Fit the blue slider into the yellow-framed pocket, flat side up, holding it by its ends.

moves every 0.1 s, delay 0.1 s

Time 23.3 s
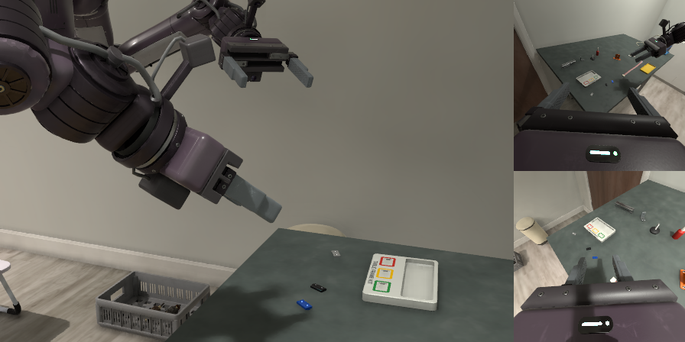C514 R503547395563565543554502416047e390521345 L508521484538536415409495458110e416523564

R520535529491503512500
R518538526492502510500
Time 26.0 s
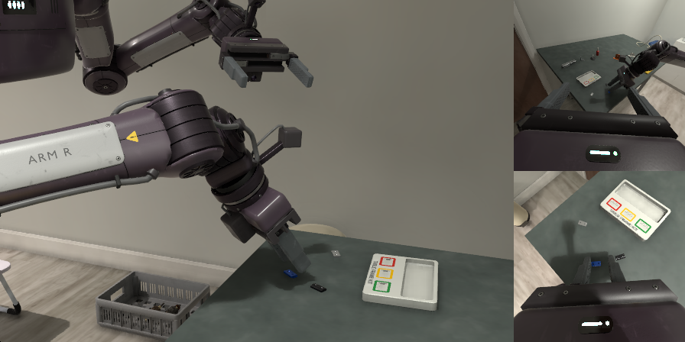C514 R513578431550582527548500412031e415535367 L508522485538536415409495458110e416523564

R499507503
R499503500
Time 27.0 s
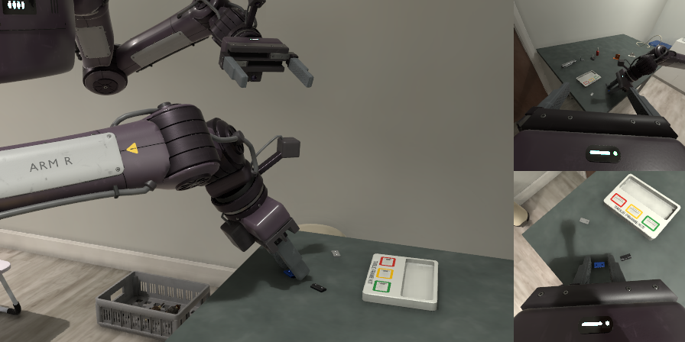C514 R513580432551582527547500412031e415535367 L508522485538536415409495458110e416523564

hold
hold
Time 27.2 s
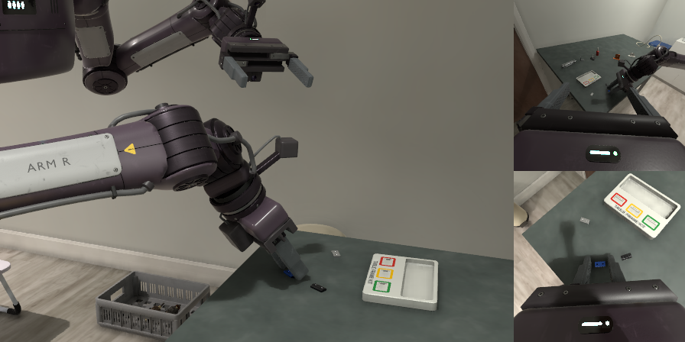C514 R513580432550582527547500412029e415535367 L508521485538536415409495458110e416523564

R499499499
R499498499
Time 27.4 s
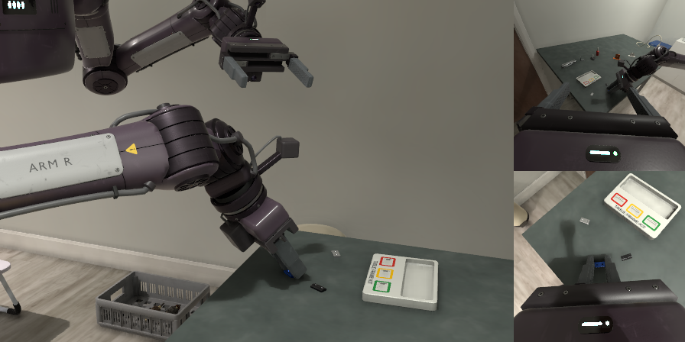C514 R513580432550582527547500412020e415535367 L508522485538536415409495458110e416523564

R501493499500501500500
R504487498500504500494
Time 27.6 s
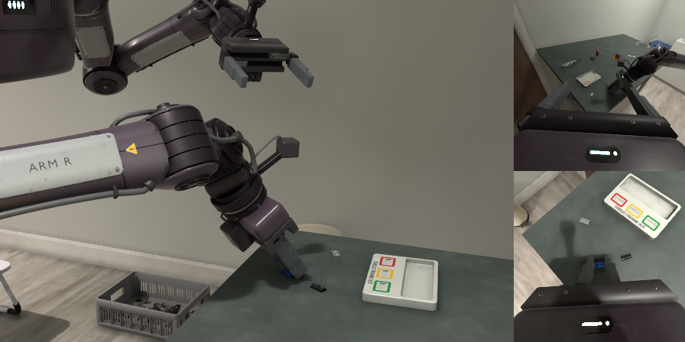C514 R513580432550582527547500412020e415535367 L508522485538536415409495458110e416523564

R509485497500508500500
R514487497500512500500
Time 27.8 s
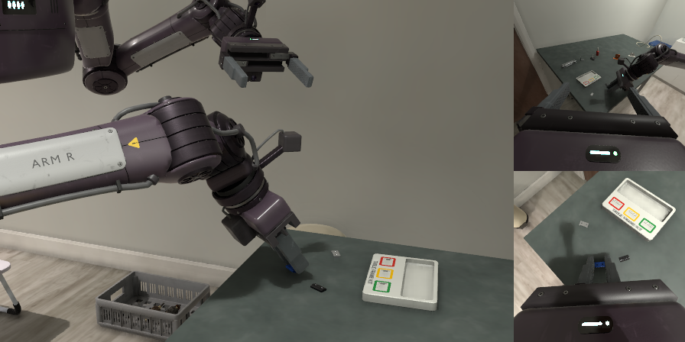C514 R514577431551582525543500410020e417535368 L508521485538536415409495458110e416523564

R518490496500515500500
R520492495500516499500
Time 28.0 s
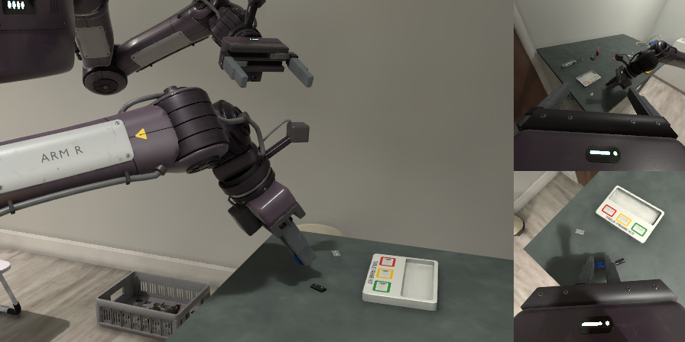C514 R517575431553582521537500407020e418535370 L508521485538536415409495458110e416523564

R520494495500517499500
R519496495500517500500
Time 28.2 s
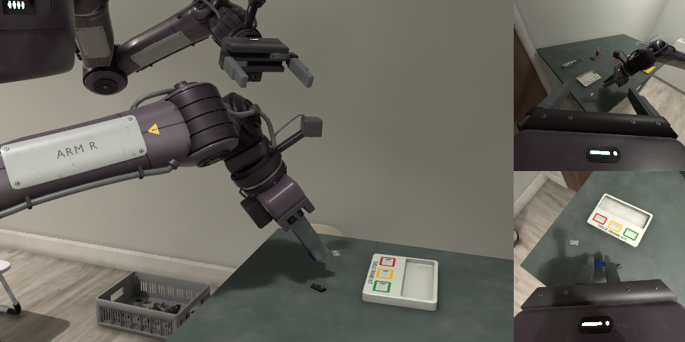C514 R523573430556582512522500402020e423535373 L508522485538536415409495458110e416523564

R519498495500517500500
R519499495500517499500
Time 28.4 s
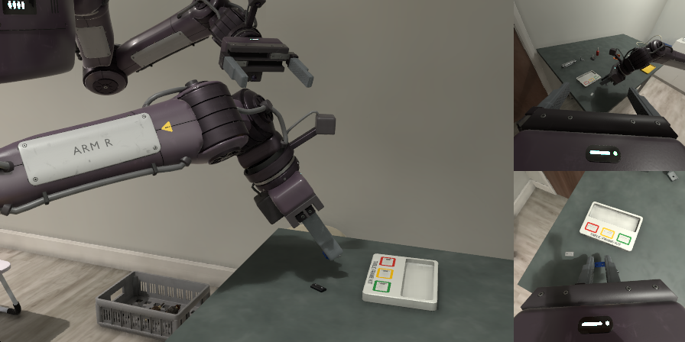C514 R527572429557582505508500400020e426534375 L508521485538536415409495458110e416523564

R519500496500517499500
R519500495500516500500
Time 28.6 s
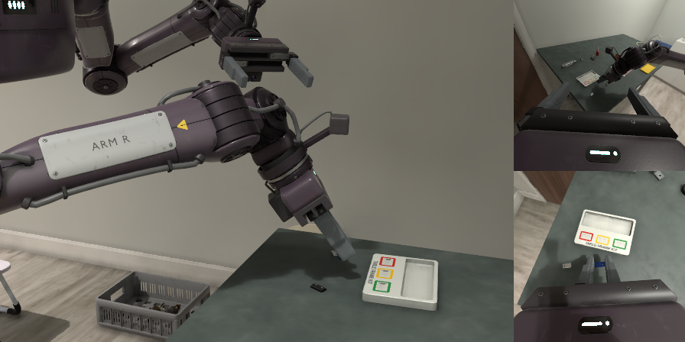C514 R532573428557582497495500400020e430533377 L508522485538536415409495458110e416523564

R518501496500514500500
R516502496500512499500
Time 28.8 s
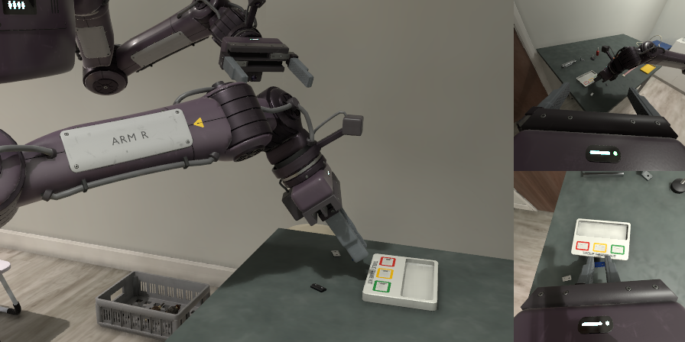C514 R537573427556582490483500401020e435531380 L508522485538536415409495458110e416523564

R514503496500510499500
R512504497500507500500
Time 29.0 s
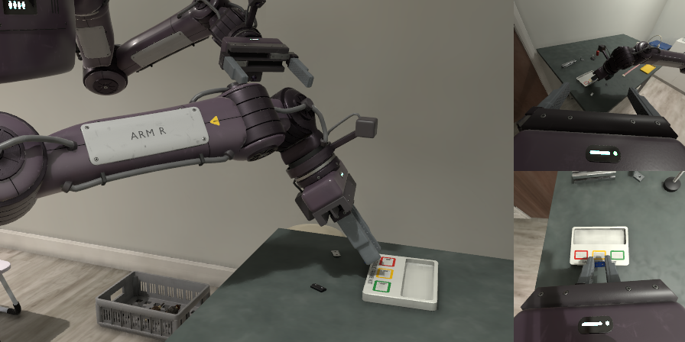C514 R540574426555582485474500403020e438529382 L508522485538536415409495458110e416523564

R508505498500504500500
R504505498
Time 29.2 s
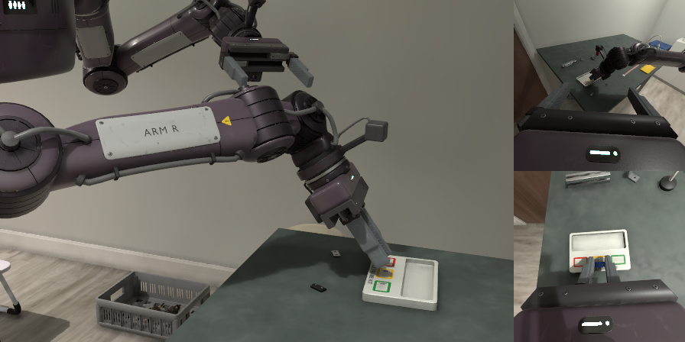C514 R543575426554582483470500405020e440528383 L508522485538536415409495458110e416523564

R501503499
hold
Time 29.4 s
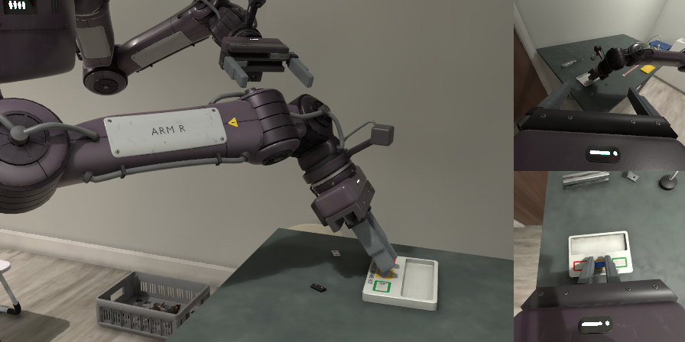C514 R544576425554582482469500405020e440528383 L508522485538536415409495458110e416523564

hold
hold
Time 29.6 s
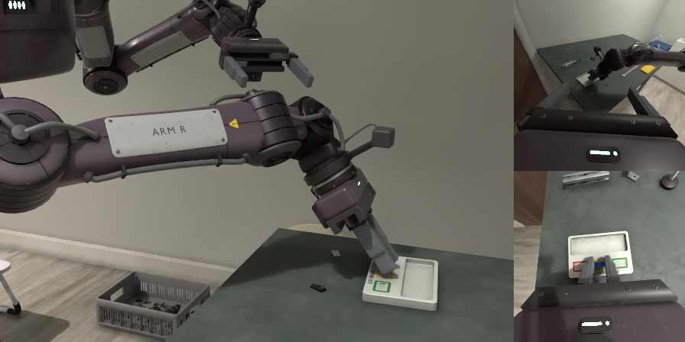C514 R544576425554582482469500405020e440528384 L508521485538536415409495458110e416523564

R499501499
R499502499
R499502499
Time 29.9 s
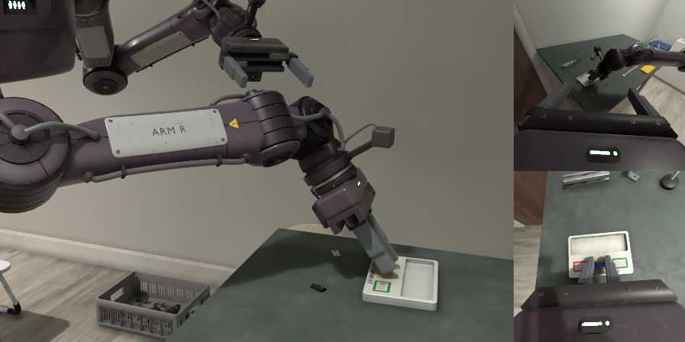C514 R544577425554582482469500405020e440528384 L508522485538536415409495458110e416523564

R499501499
R499501499
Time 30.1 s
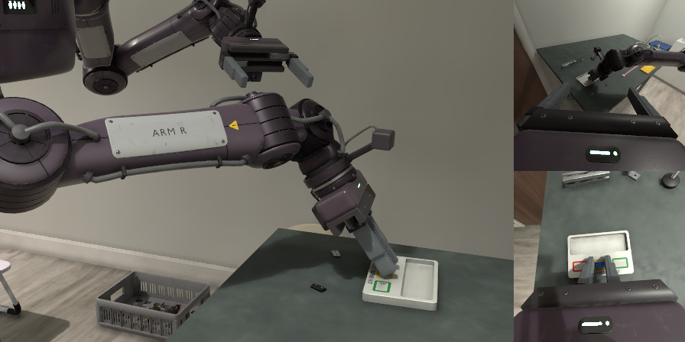C514 R544577425554582482469500405020e440528383 L508522485538536415409495458110e416523564

hold
hold
